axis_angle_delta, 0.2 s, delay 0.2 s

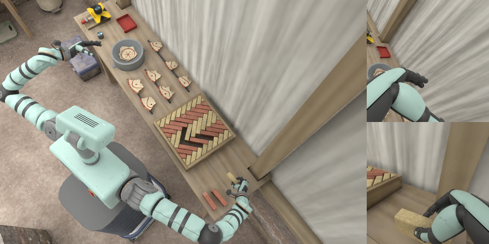R 420 -491 890, 12 60 -79, 98 -19 0, 10, tips 13 23 104, 13 55 105, 6 36 55. L 378 330 1323, 56 -82 -10, -74 -55 38, 81, tips 13 10 103, 18 -89 104, 3 -89 105. Base. Camera 20 -487 2343, 30 26 -92, 65 -76 0

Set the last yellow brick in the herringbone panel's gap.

right position: 0.4 6.1 4.1; rotation: 0.04 -0.07 -1.00 8.9; gripper: 0.0; thumb: 0.1 0.8 -0.2; index: 0.2 -0.8 -0.2; middle: 0.0 0.1 -0.2
left position: -0.1 0.2 0.0; rotation: -0.78 -0.63 -0.02 0.1
base: 0.0 0.0 0.0
